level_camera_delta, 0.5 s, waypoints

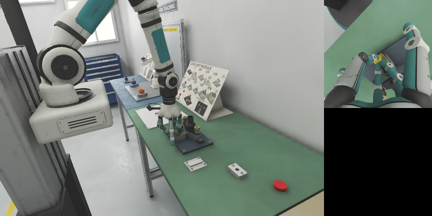R -10 463 775, -5 100 -1, 94 5 35, 6, tips 0 -10 146, 89 -29 145, 6 9 146, -7 9 146, -98 -32 141. Base. Camera 515, -4 40 92, 99 11 0

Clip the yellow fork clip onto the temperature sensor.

R511501504501500495494t500508496i500500500m496494496r505494496l498499499 B500500500
